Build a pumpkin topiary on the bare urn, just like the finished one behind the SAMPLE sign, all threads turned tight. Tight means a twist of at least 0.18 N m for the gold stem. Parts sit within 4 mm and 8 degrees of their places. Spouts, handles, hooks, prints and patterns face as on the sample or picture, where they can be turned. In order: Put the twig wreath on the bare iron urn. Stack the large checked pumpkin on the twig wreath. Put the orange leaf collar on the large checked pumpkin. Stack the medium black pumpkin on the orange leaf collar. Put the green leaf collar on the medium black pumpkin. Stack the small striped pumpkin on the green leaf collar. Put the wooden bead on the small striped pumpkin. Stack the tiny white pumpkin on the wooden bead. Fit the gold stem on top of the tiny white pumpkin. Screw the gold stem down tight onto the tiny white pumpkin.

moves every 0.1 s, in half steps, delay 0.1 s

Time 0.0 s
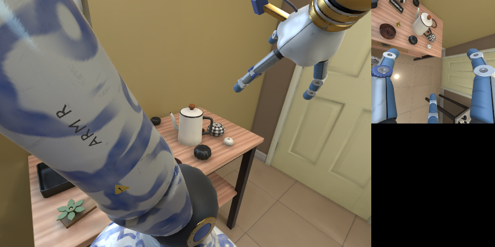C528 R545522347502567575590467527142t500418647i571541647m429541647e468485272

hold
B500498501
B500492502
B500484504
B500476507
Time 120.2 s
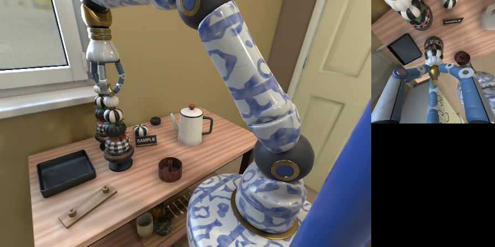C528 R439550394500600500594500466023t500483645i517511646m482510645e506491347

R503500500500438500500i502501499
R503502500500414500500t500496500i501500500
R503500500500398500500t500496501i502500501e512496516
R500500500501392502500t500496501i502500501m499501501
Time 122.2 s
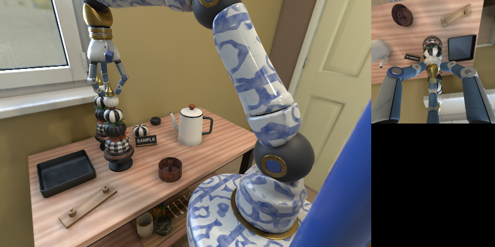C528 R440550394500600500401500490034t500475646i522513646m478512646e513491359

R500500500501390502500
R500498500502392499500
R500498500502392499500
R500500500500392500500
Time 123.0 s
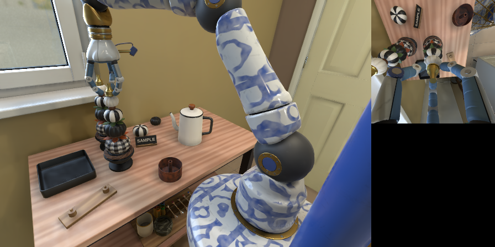C528 R440550393500600500514500401034t500475646i522513646m478512646e516493366

R500500500500394500500t500502500i498499500m502499500
R500500500500406500500t500508500i493496500m507496500
R502500499500424500500t500505500i497498500m503499500
R500498500500456500500t500505498i493496497m507496497
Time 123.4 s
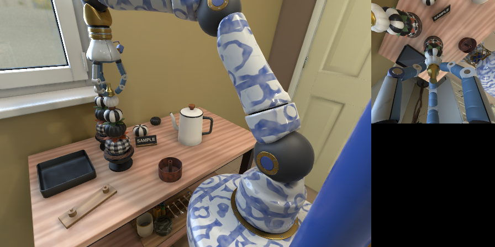C528 R440550394500600500578500437029t500478646i520511647m480511647e517495369

R500498500t500502500i498499500m502499500
R500502500500504500500i497498501
R500504500500514500500t500503499i496498498m505497498
R500504500500538500500t500510495i487493492m513492492
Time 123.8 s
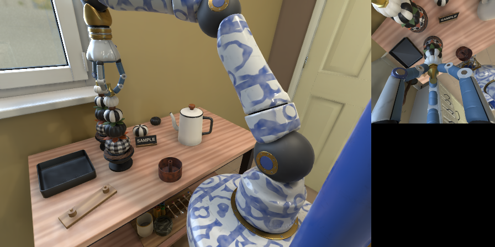C528 R440550394501600500588499452022t500481647i516509647m483510647e517495370

R499504498500564500500t500515492i481489487m520488487
R500502500500586500500t500512494i484492491m516490491
R500502500500598500500t500513494i482492490m517489490
R499502498500604500500t500513493i481492489m518488489
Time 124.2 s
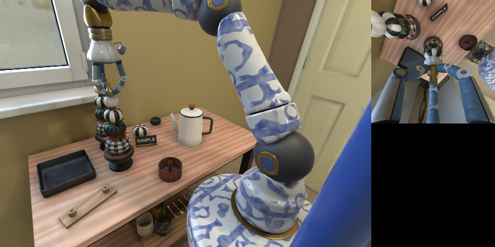C528 R440551394500600500560500420018t500483645i515507645m486509645e517494368

R500502500500606500500
R500500500500610500500
R499500498498608501500
R499500498498608501500
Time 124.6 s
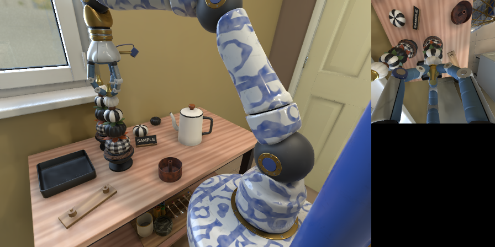C528 R440551394500600500487500401017t500483645i515507645m486509645e516492364

R500500500499606498500
R498500501499608498500
R498500501500608500500
R500500500500606500500i480493489m517488489
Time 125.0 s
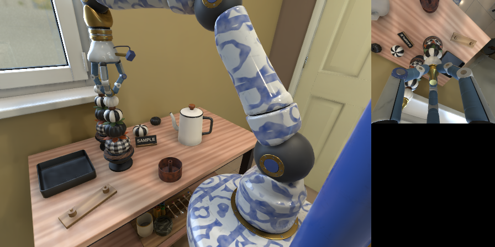C528 R440551394500600500420500440017t500483645i515507645m486509645e514491361

R500500500500608500500
R500500500500608500500
R498500501500606500500
R498500501498608501500
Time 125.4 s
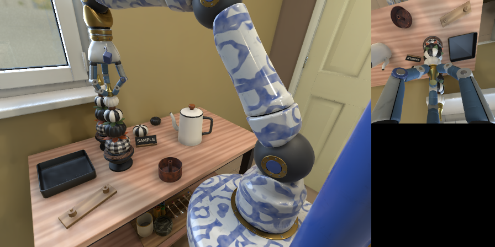C528 R440551393500600500401500515017t500483645i515508645m485508645e513491358

R500500500498608501500
R500500500500606500500
R500500500499606498500
R500500500500608500500
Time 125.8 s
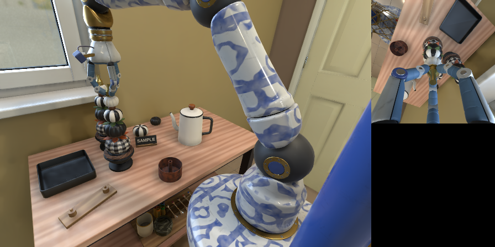C528 R440551393500600500441500580017t500483645i514508645m485508645e512490355

R500500500500608500500
R500500500500606500500
R500500500498608501500
R500500500498606501500
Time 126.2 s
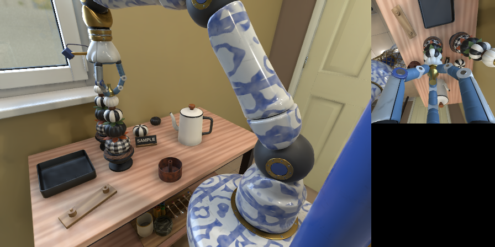C528 R440551394500600500516500599017t500483645i514508645m485508645e510490352

R500500500500608500500
R500500500500606500500
R500500500500608500500t500510495i485495492m514492492
R500500500499606498500t500503499i495498498m505497498
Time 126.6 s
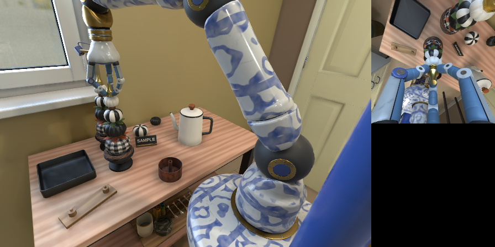C528 R440551394500600500581500558017t500483645i514508645m485508645e509490350

R499500498499600498500t500499500i501500500m499500500
R500500497500564500500t500499500i501501500m499500500
Rt500498500i501501500m498500500
R500500500500504500500t500498500i501501500m498500500
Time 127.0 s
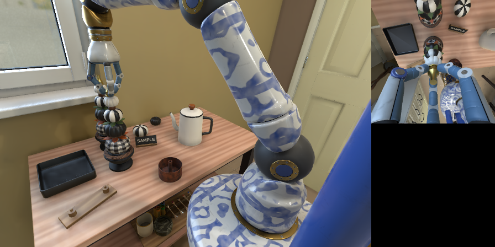C528 R440551394500600500600500496021t500482645i517509645m484510646e507491348

Rt500497500i501502500m497501500
Rt500498500m498501500
R500500500500504500500
R500500500500530500500i501501500m499501500
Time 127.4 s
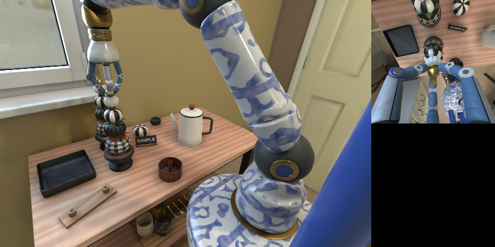C528 R440551394500600500600500494026t500479645i518510645m481510646e507491348

R500500500500552500500t500498501i502501501m498501501
R502500499500542500500t500497501i503502501m498502501
Rt500497501
Rm499501500
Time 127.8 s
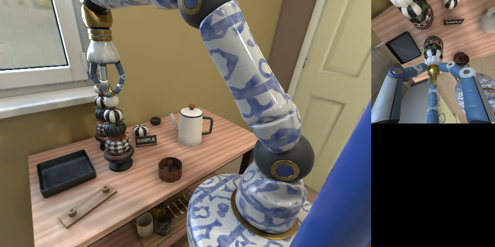C528 R440551393500600500595500468030t500477646i520511646m480511646e506491347

Ri501501500
R500498500500494500500t500499500
R500498500500468500500
R501498502500440500500
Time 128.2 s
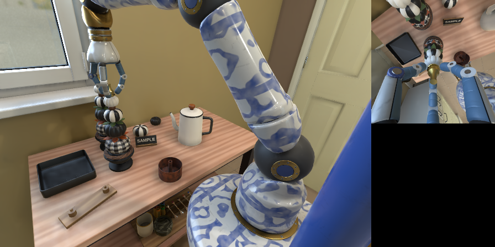C528 R440551393500600500595500469033t500475646i521513646m479512646e507491347

R501496502500414500500
R500496500500400500500
R500498500501394502500
R500500500501392502500
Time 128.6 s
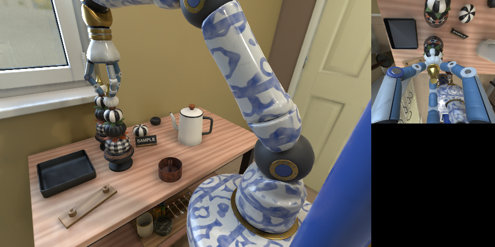C528 R440550393501600500597499525034t500475646i522513646m479512646e508491349

R503500500500392500500
R500498500500392500500
R500498500500392500500
R500498500500392500500
